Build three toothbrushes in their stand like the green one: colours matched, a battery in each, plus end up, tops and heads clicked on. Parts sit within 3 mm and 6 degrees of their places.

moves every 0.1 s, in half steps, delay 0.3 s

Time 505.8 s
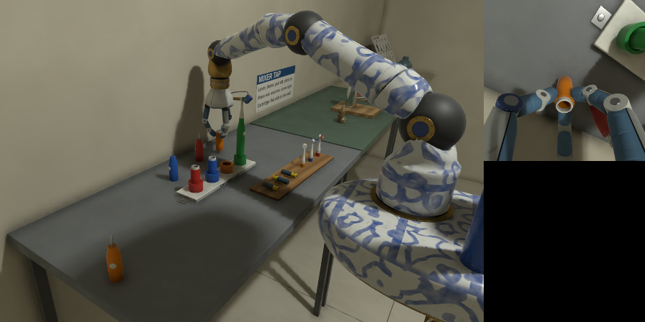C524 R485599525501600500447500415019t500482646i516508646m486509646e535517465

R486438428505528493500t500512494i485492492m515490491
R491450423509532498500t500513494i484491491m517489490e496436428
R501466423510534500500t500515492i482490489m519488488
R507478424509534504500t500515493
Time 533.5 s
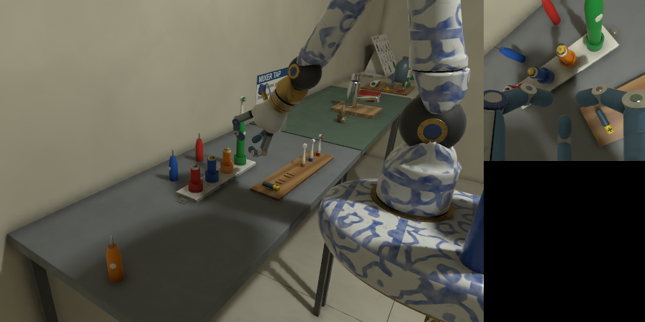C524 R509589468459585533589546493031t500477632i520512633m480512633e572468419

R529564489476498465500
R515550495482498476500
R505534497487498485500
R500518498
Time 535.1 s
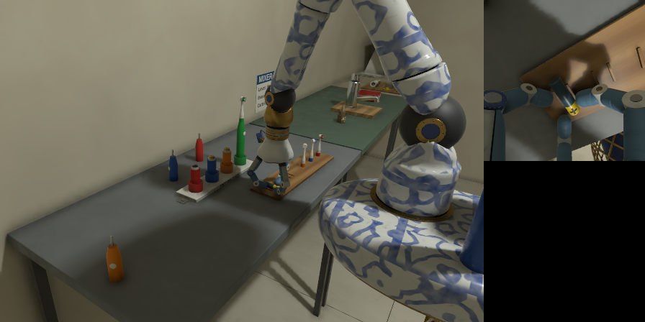C524 R524616461500600500599500489031t500477632i520512633m480512633e548480432

Rt500505500i496497500
Rt500504500i495498500m505497500
Ri495498500m505497500
Rt500503500i499500500m505497500
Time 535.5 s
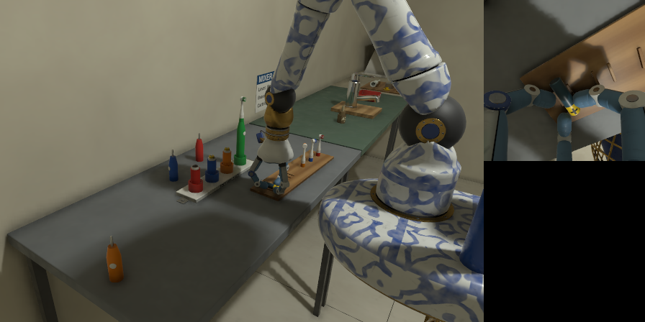C524 R524616461500600500599500489023t500481632i517510633m484510633e548481432

Rt500498500m505497499
Rm506497499
Rm506498499
Ri499500499m506498499
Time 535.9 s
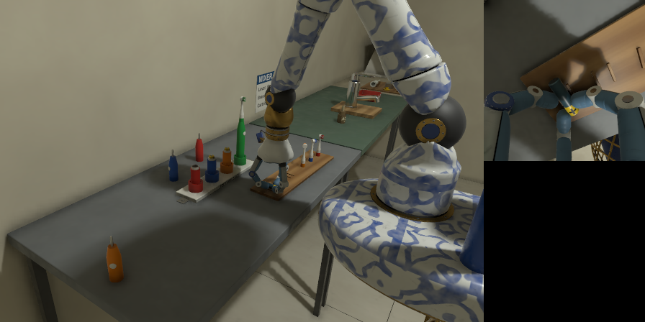C524 R524616461500600500599500489017t500484633i515509634m487507634e548480432

Rm506498499
Rt500502499i496499498m504499497
Rt500504498i493497496m506498495
Rt500504498
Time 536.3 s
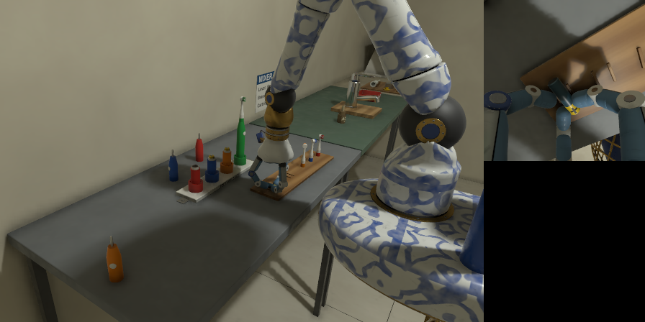C524 R524616460500600500599500489016t500481633i517509633m491504634e548480432

hold
hold
hold
hold
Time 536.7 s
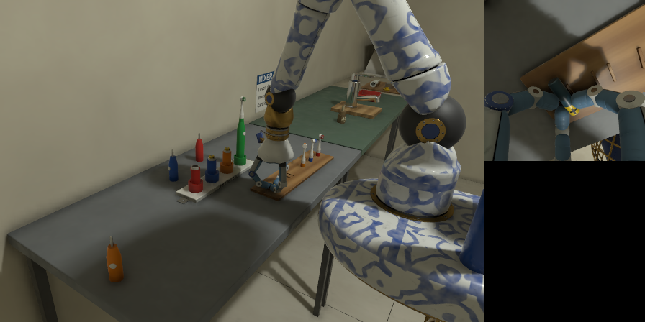C524 R524616461500600500599500489013t500484631i516508633m491502633e548481432

R500482500500498498500
R498462500503494495500
R492446498505486487500
R484434497507476477500
R476428497508468469500
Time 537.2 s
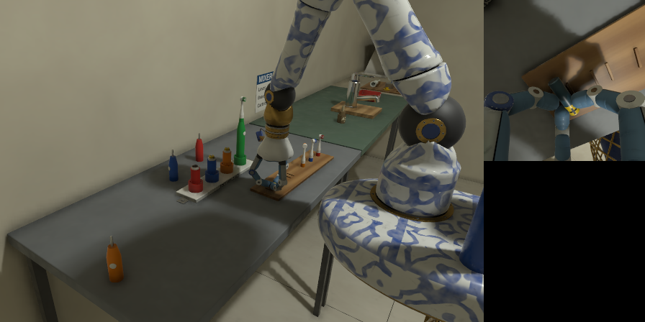C524 R524613461501600500600499490013t500484631i516508633m491502633e549480431

R468426496511462464500
R466432497514462462500
R464442495514462460500
R466454495516462460500
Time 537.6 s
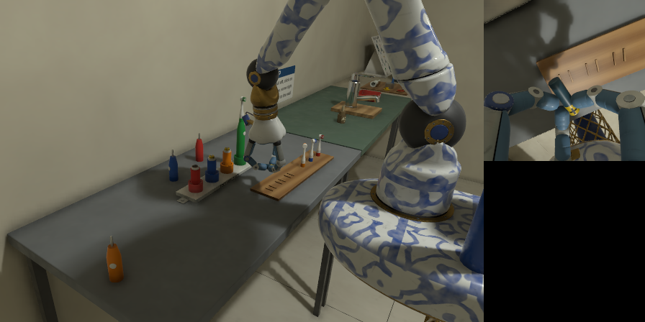C524 R521599460517598507598482509013t500484631i516508633m491502633e551477421

R469464494518462463500
R471468494520462463500
R469472494520462463500
R469476494520462463500
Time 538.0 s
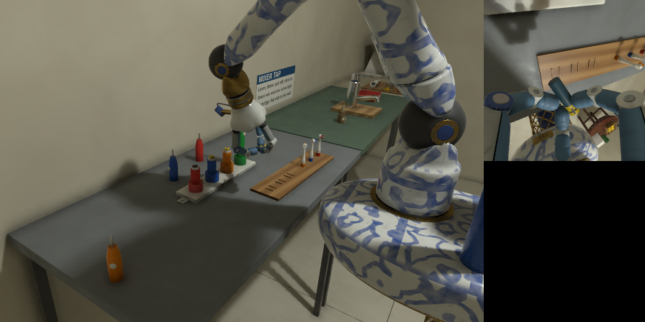C524 R515587460539588525583454531013t500484631i516508633m491502633e545479413

R471480494520462463500e463532470
R471482494522462464500e466532469
R468484496522462464500
R467486493522462464500
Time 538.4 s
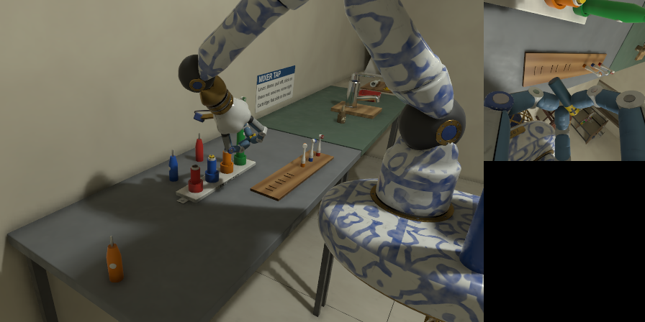C524 R508581460550571549557430543013t500484631i516508633m491502633e537485406

R467490493521462466500
R464492495521462466500
R458494496519462465500
R452500494519462465500
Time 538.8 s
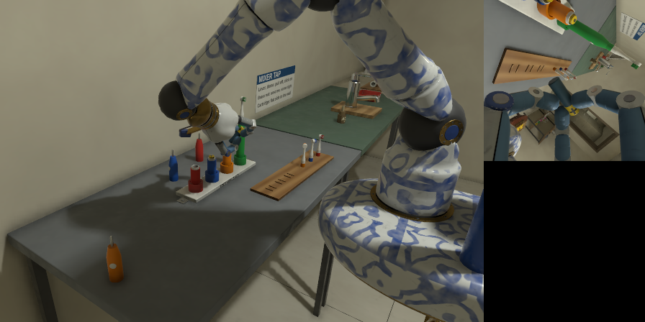C524 R501577459549548573523412542013t500484631i516508633m491502633e530492399

R448506496521462466500
R442516494521462466500
R438526496519462465500
R445538497517464467500
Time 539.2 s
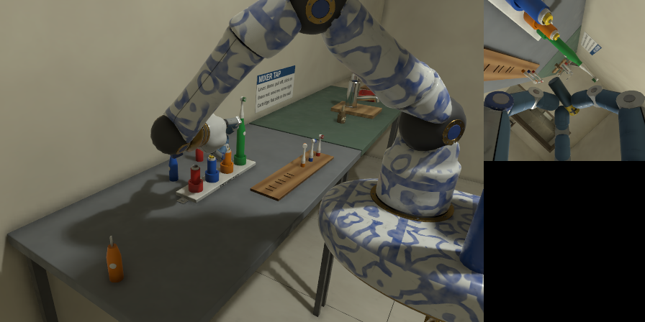C524 R491575459536525590488406531013t500485631i516508633m491502633e525500391

R456546497514468470500
R476542499511476478500
R490534500507484485500
R498518500504492493500
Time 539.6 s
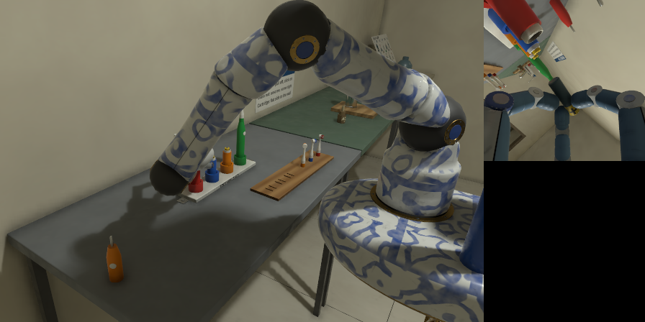C524 R479581458515506599459409511013t500485631i516508633m491502633e519512384

hold
hold
hold
hold
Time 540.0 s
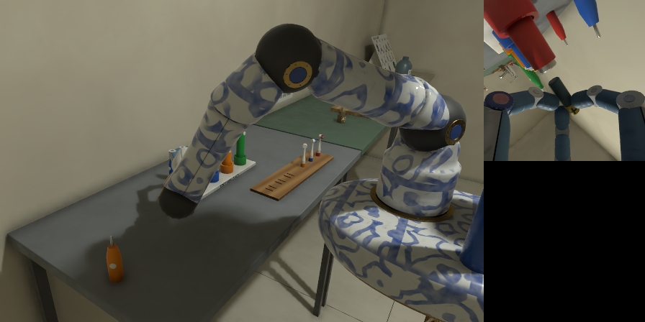C524 R476587458505500600450414502013t500485631i516508633m491502633e516520381

R498508500498500502500
R494516499496500501500
R494518501496500499500
R498516502
R500516500
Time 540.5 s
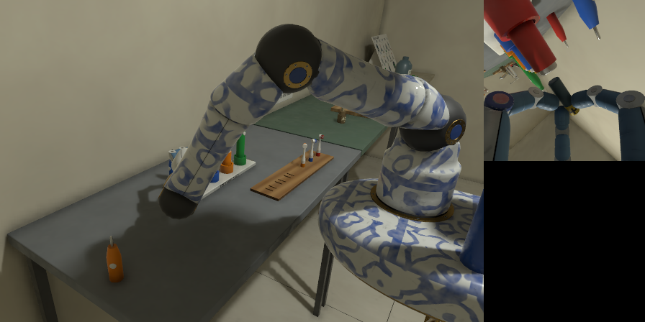C524 R476588458505501600450413504013t500485631i516508633m491502633e516520381

R502518500
R502516500
R500514500m505500497
Rt500499500i496498498m502502498
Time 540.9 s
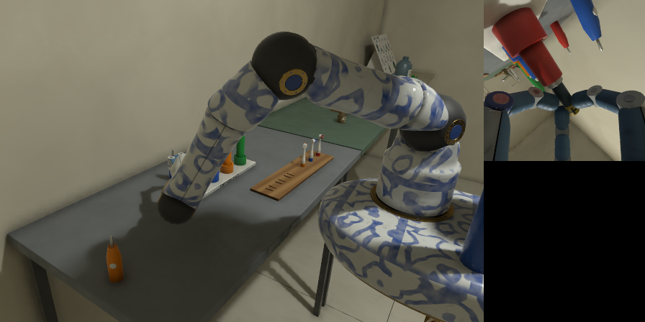C524 R475592458505502600450414505012t500485631i516508633m491502633e515522382

Rt500497501i499500499m496506499
Rt500495502i502502500m492508500
Rm492508500
Rt500496501i502502500m493506500
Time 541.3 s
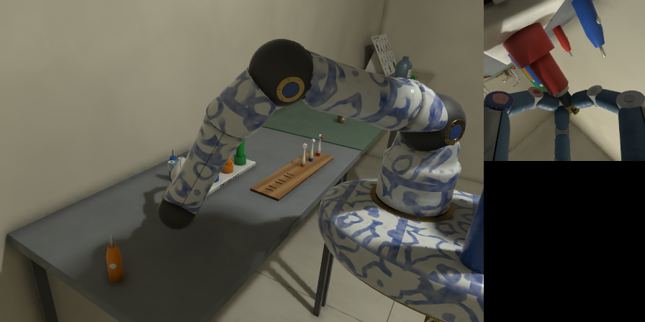C524 R475594458505502600450414505013t500484631i516508632m491502633e514525381

Rt500499500i501501500m497502500
hold
hold
hold
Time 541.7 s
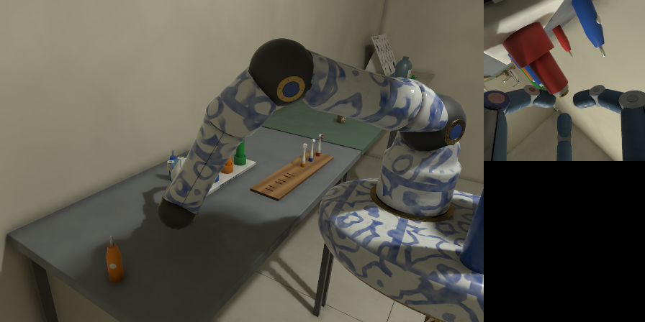C524 R475594458505502600450414505025t500479633i518510632m482510632e514525381

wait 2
R500482500
R500468498
R501470494
R501482486
R499492473
R498496461
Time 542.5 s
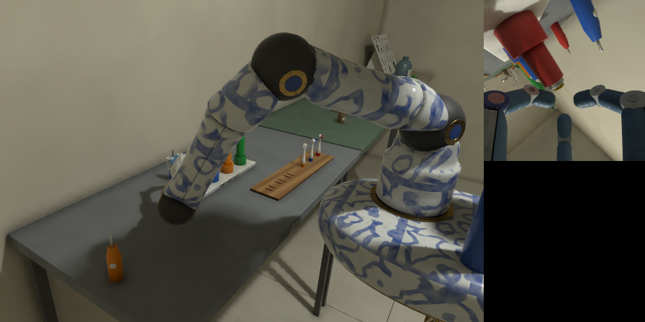C524 R475591458505502600450414505026t500479633i518511632m482510632e515522381

R498498461
R498500467
R500500482
hold
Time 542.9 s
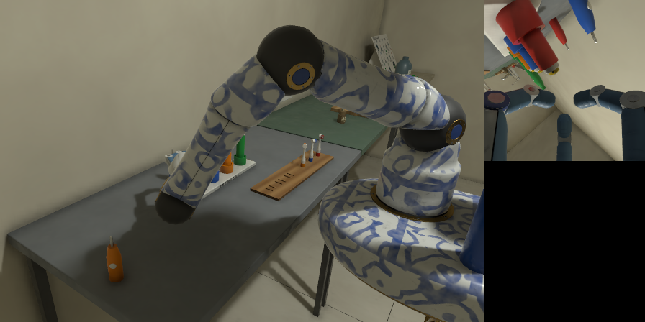C524 R475588453505502600450414505026t500479633i518511632m482510632e517520379

hold
hold
Rt500498502i502501502m498501502
Rt500485511i513507511m487507511
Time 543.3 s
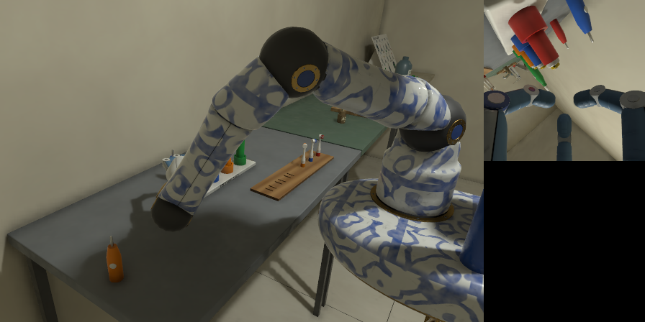C524 R474588448505502600450414505026t500479633i518511632m482510632e518520377

Rt500465516i533519517m468519517
Rt500453512i546526512m454526512
Rt500459504i541523503m459524503
Rt500470498i525514497
hold
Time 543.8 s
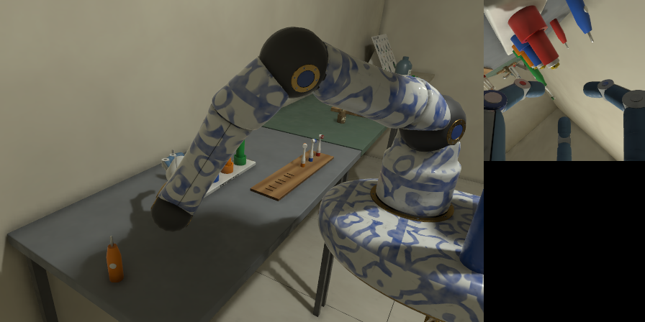C524 R474588448505502600450414505072t500456647i538522647m462522647e518520377

Rm497502499
hold
hold
R497494505479504504500t500511500i495497500m505497500
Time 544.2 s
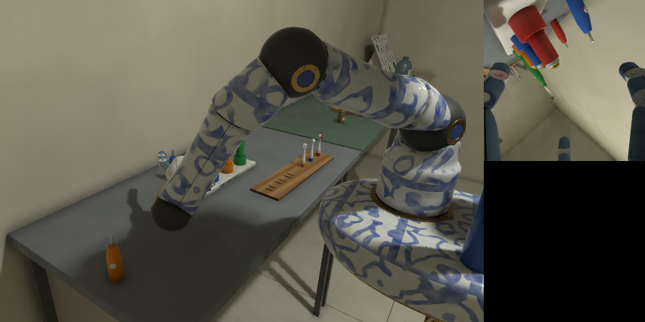C524 R474588448505502600450414505142t500419647i570540647m429541647e518520377

R491488513456510507500t500513500i490495500m510494500e515424556
R488480520445512509500t500512500i490494500m510494500
R483478523447512510500t500508500i490495500m510494500
R480476527447512510500t500506500i490494500m510494500
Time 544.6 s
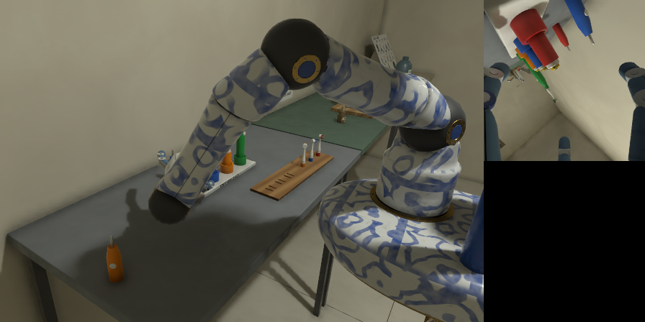C524 R474588449507513599452414515140t500424647i568539647m432539647e518518379

R479474533445510511500t500505500i490494500m510494500
R476474536445510511500t500505500i490494500m510494500
R476476540447510512500t500506500i490494500m510494500
R473480545447510512500t500507500i490494500m510494500
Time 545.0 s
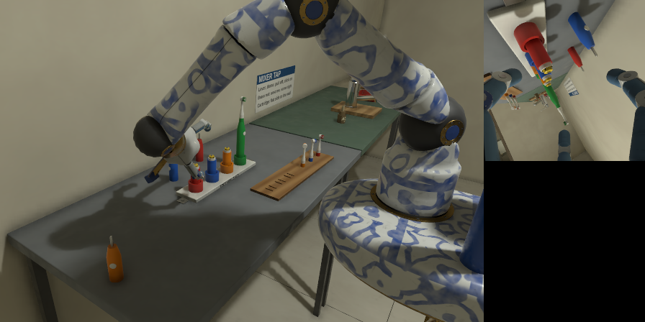C524 R470585453513551585461424551112t500435647i555532647m445532647e523501394

R472486549447508512500t500508500i490494500m510494500
R467496554446508514500t500508500i490494500m510494500
R466510558446508514500t500509500i490494500m510494500
R470526557446506514500t500508500i489494500m511494500
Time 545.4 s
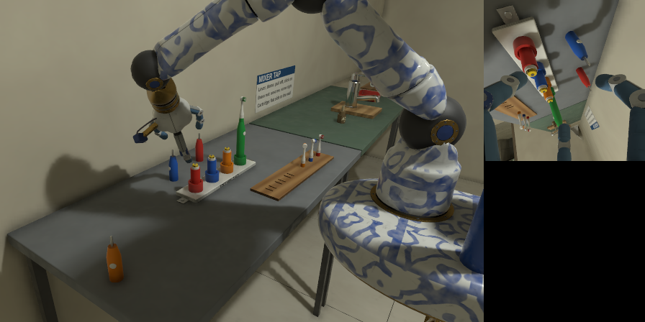C524 R465581461513580558472447580089t500442647i543525647m457525647e528493411

R476538550446506514500t500510500i489494500m511494500
R483540535454506513500t500512500i490495500m510495500
R492534519464506509500t500512500i495497500m505497500
R499520506479504504500t500513500i496498500m503498500
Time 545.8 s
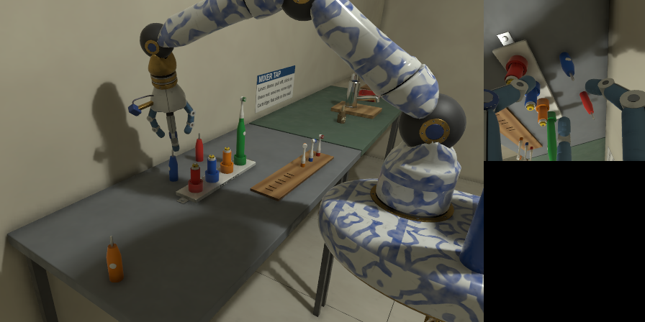C524 R458584472506597522480479596064t500453647i532518647m469518647e528497431

R502508502491502502500t500502499i497498499m503498499
Rt500504499i493496498m507496498
Rt500505500i499500500m501500500
Rt500504499i498499499m502499499
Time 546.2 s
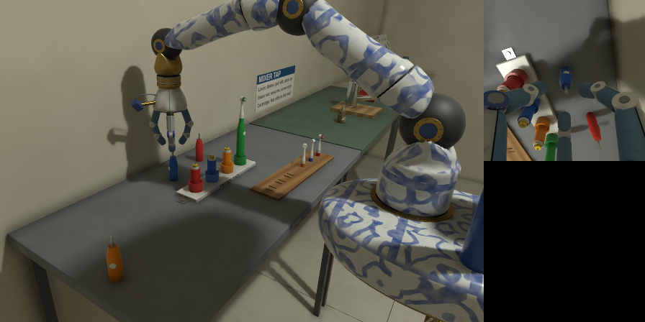C524 R456590475500600500484500599043t500468647i524514647m476514647e528505444

R500502500t500501500i503502501m497502501
R499512504t500501500i501500500m500499500
R498526508t500502501i502501501m498501501
R499538506
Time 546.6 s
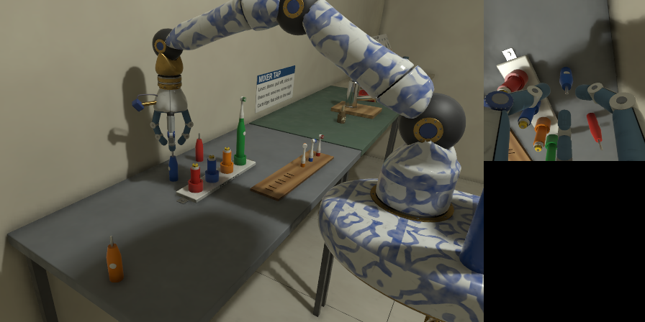C524 R456590475500600500484500599036t500471646i521512646m479512646e528504444

R502544502
R500552500
R500558500
R500550500
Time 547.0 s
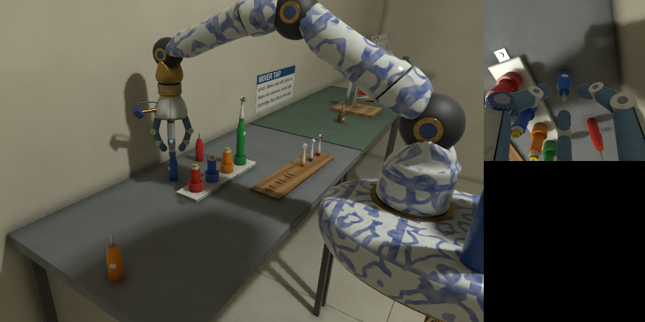C524 R456596476500600500484500599037t500473647i523513647m477513647e527507445

R502540498t500504500i497498500m503499500
R502528498t500506500i495497500m504497500
R500518500t500506500m505497500
Rt500506500i495497500m505497500
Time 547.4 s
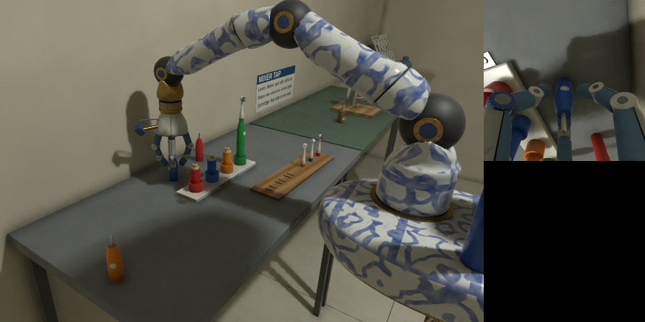C524 R456607476500600500484500599037t500473647i523513647m477513647e524511446

Rt500506500i495497500m505497500
R500500500t500506500i495497500m505497500
Rt500501500i499500500m502499500
Rt500512494i485491491m515492492
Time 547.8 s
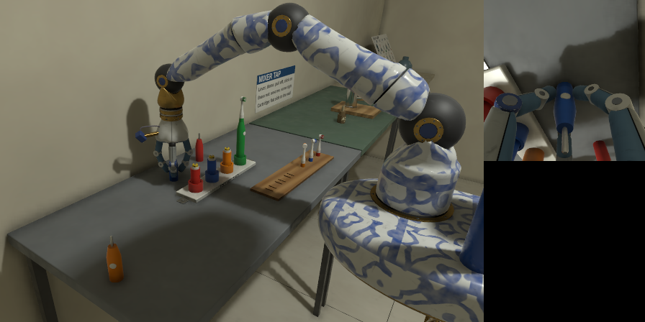C524 R456610476500600500484500599024t500480647i518510647m482510647e524513447

Rt500523486i471483479m528484480
Rt500527483i467480474m532481475
Rt500522488i473483481m527484481
R500496500500498500500t500521488
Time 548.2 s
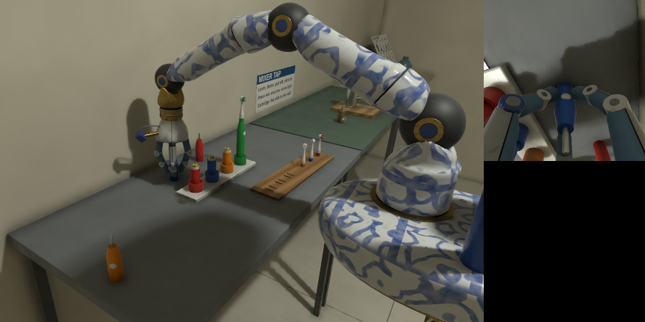C524 R456611476500600500484500599020t500483647i516510647m485509647e524513447

R500480500500496500500
R500462500500490500500
R504442499500478500500
R506430499500464498500
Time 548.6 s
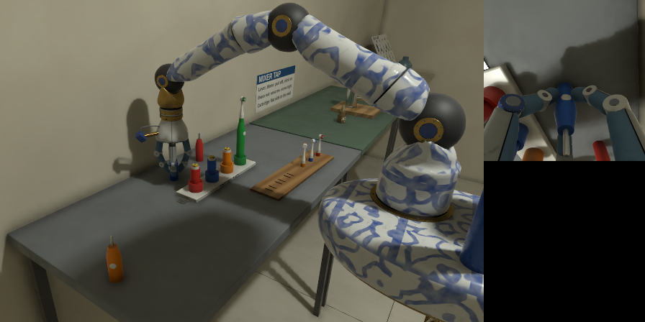C524 R456610476500600500483500599018t500484646i515509646m485509646e524513447

R515420497502454498500e530460504
R521420496502448498500t500524486i470481477m530482477e536454503
R527430495500446498500t500526483i467480473m533481473
R530444494500446498500t500529481i465478469m535479469
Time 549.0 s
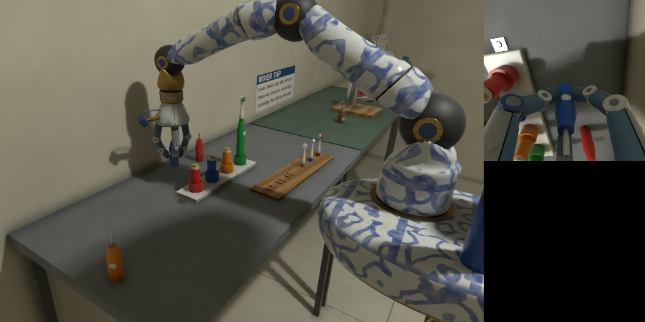C524 R457597476500600501464499593018t500484646i515509646m485509646e527508446

R532456494500446498500
R535464497501446496500m535479470
R536474495499446496500
R534482495498446498500
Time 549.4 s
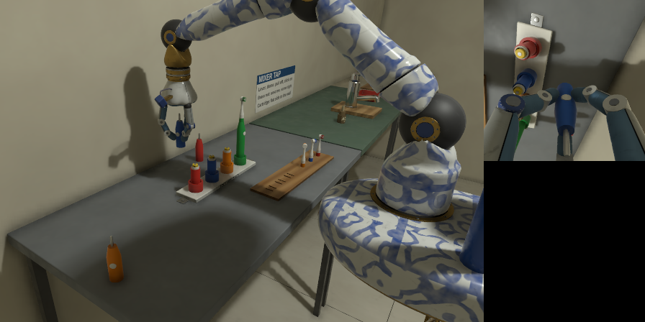C524 R463583475500600502431499572018t500484646i515509646m485509646e535498446

R533488497498446498500
R533492497498446498500
R531498496498446500500
R531504496498444500500
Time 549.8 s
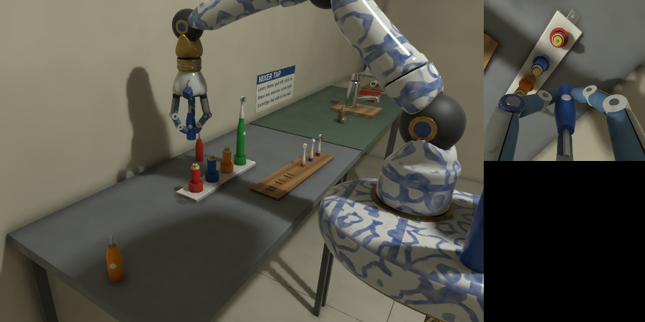C524 R470578474501600502408500539018t500484646i515509646m485509646e542491447

R531510496498446500500
R529516496498446500500
R527520497498446500500
R523522498498446500500
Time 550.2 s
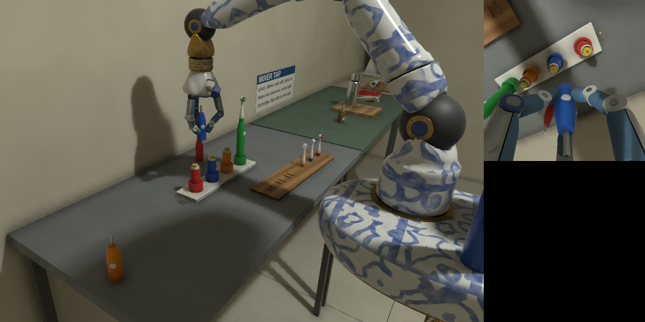C524 R477578473501600501400501499018t500484646i515509646m485509646e548488448

R516524499498452500500
R511524498500460500500e508508520
R506516499500476500500
Rt500526484i467480473m532480473
